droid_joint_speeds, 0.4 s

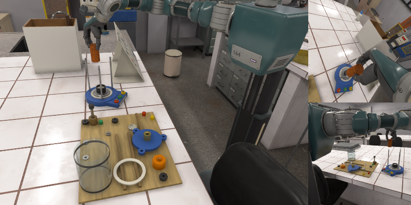R joints 94 68 -85 98 55 -102 93, 542 -432 312, 0 1 -100, 34 -94 -1, 32, tips 15 22 124, 24 69 125, 6 70 125, -10 43 56, -22 42 51. Torso joints 813. Base. Camera 785 511 644, -43 -72 -55, -87 49 4

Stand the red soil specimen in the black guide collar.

[0.08, 0.23, -0.21, -0.05, -0.01, 0.15, 0.02, 0.83, 0.000, 0.000, 0.000, 0.000, 0.000, 0.000, 0.000, 0.000, 0.000, 0.000, 0.000, 0.000, 0.000, 0.000, 0.000, -0.020, 0.000, 0.000, 0.000]
